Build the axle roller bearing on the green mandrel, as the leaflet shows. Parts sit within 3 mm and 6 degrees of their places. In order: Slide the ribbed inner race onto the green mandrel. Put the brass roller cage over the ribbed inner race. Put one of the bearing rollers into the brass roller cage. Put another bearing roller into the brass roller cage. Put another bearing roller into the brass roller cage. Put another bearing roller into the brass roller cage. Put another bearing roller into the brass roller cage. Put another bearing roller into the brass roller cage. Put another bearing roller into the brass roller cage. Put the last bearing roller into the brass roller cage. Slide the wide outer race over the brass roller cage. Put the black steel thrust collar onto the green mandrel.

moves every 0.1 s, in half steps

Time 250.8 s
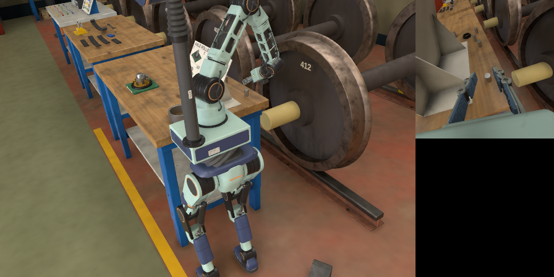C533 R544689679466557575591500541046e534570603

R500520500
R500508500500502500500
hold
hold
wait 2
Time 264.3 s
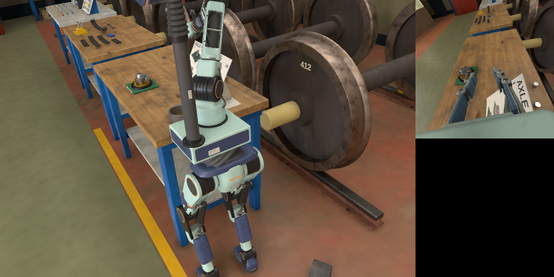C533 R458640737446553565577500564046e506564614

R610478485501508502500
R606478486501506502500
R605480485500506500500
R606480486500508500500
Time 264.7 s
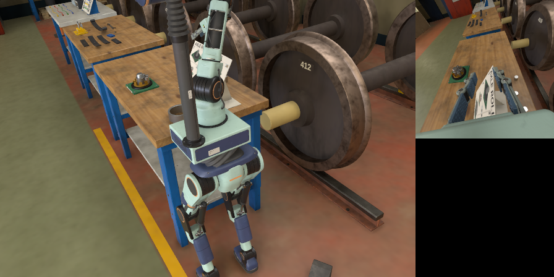C533 R479635734449553568580500560046e511562607

R606482486503508501500
R606494486503508501500
R604516487501508502500
R595544491501508502500
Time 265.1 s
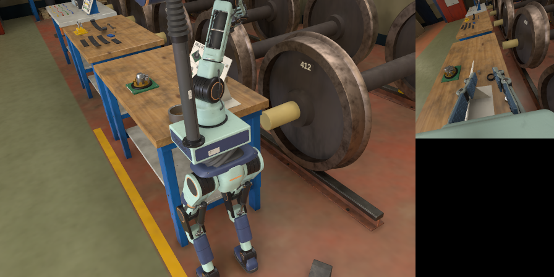C533 R505636731453551572584500554046e517562603

R578570497503506501500
R561590498e558536522
R542598500500504500500e560542525
R530606504500504500500
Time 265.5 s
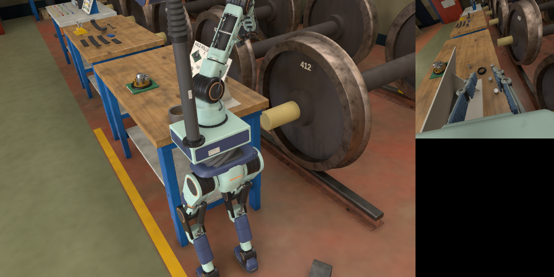C533 R517656731455550574585500552046e529569608

R520608504
R513610505500502500500
R507608506
R505598506
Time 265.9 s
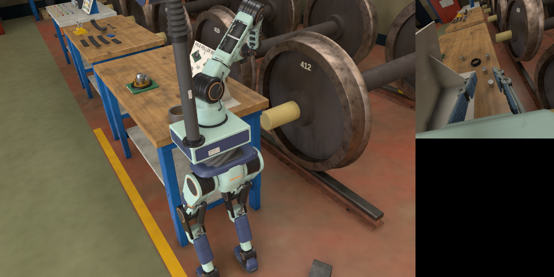C533 R519680732455550574586500551046e540582616

R503582505
R499560503
R499534503
R501516502
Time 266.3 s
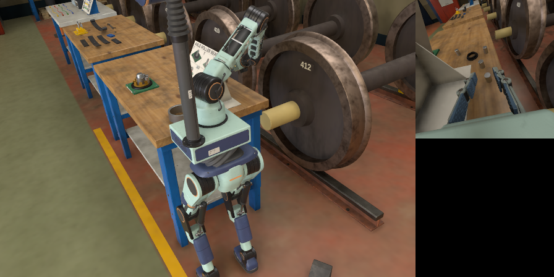C533 R519691733455550574586500551046e546592620

R500506500
hold
hold
hold
hold
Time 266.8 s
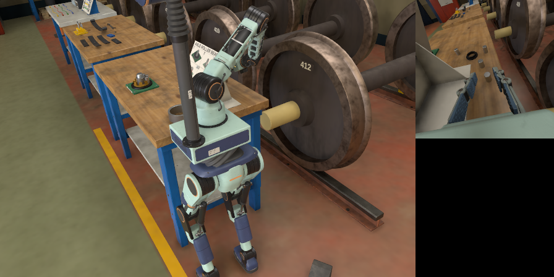C533 R519691733456550574586500551046e546592620

R495512509
R490524518
R487534524
R485536525
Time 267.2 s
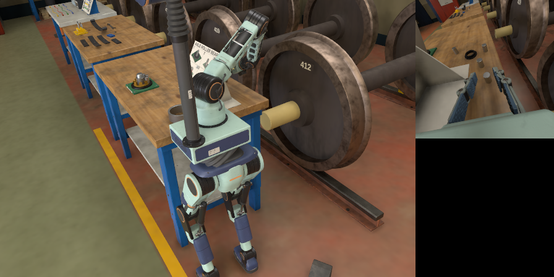C533 R517696736455550574586500551046e546597624

R487534524
R489530523
R491520515
R497512508
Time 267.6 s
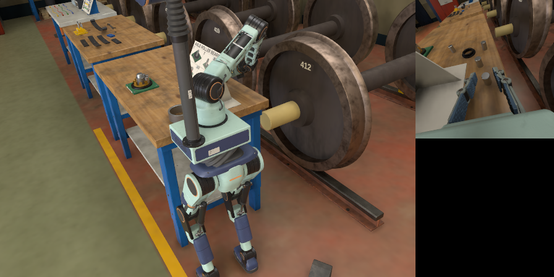C533 R515703741455550574586500551046e546603628

hold
hold
hold
R500500500500502500460
R498500501500502500460
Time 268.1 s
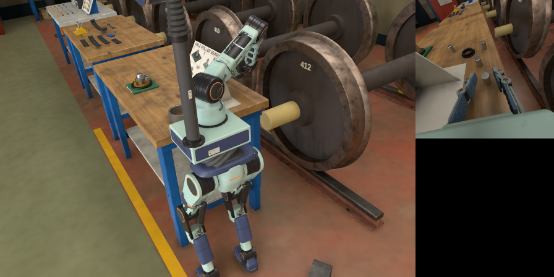C533 R515703741456550574586500551046e546604629

R500500500500500500460
R500500500500500500468
hold
hold
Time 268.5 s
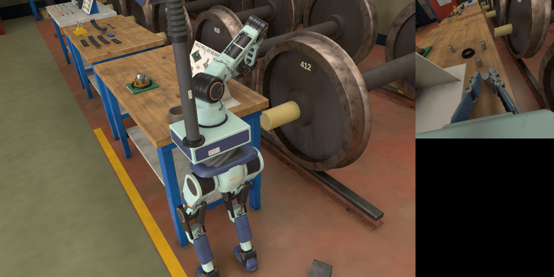C533 R514703741456550575586500551023e546604629

hold
hold
R500482500
R500458500
R500426500
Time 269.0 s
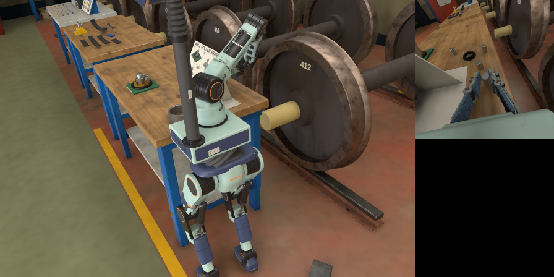C533 R515699741456550575586500550023e545600627

R497406499
R496394502
R493392503
R494390505
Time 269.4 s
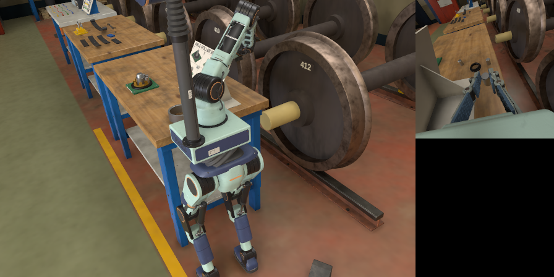C533 R514674742456550575586500550023e537585622

R493390508
R490392511
R486394513
R482396517
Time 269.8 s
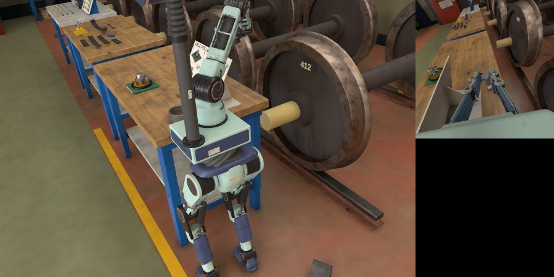C533 R511650744456550575586500550023e526573617

R476396524500502500500
R467406533
R455420545502504499500
R443452557503506501500
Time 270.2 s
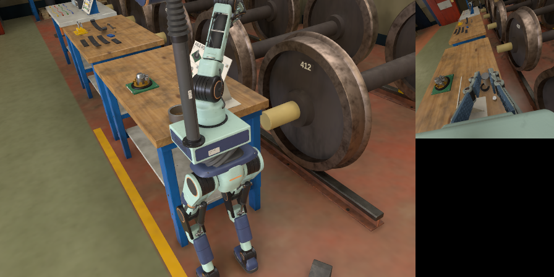C533 R503631753458551575587500549023e516569617

R432480567
R427508571501506502500
R426522574
R424528570502506499500
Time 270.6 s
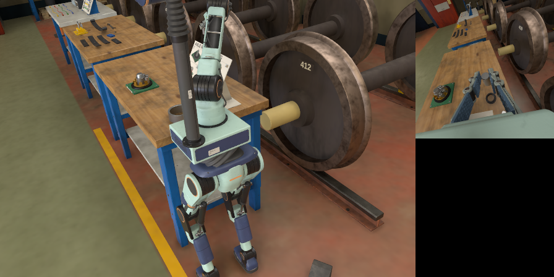C533 R486633768460551576589501546023e508575627

R423530568502508499500
R417532563503508501500
R413534555503506501500
R412536547500506500500
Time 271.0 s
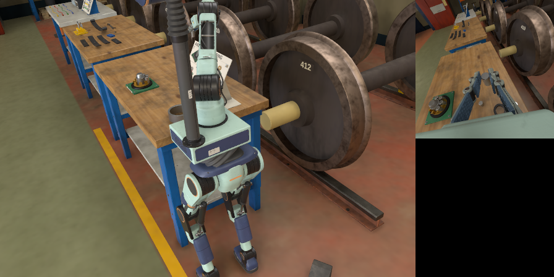C533 R470639780463550578591500542023e496584639

R407538538500508500500
R402540527502508499500
R403540514502508499500
R401542499500508500500
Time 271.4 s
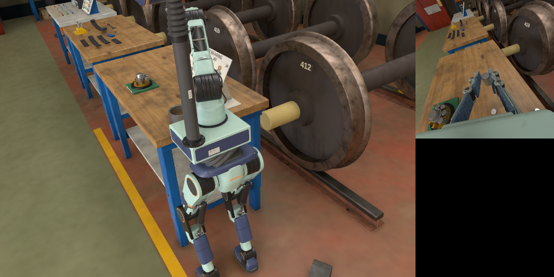C533 R446648786468550581593500537023e481592644

R403542485500508500500
R407542470500506500500
R411540459500506500500
R415538449500506500500
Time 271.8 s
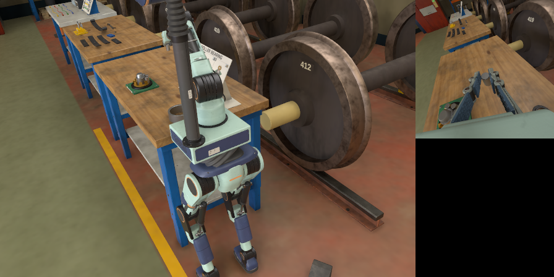C533 R425658778472550582595500532023e467593641

R418536441500506500500
R422534435498504501500
R423534432498504501500
R424538431500504500500
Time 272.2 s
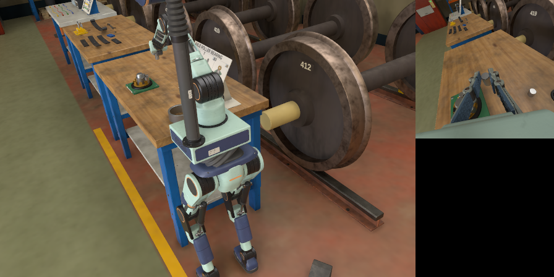C533 R408665764475550583596500529023e456589634

R422538430500506500500e424500454
R424538431497506499500e412508448
R427536437499506498500e421514453
R440536446e439516462
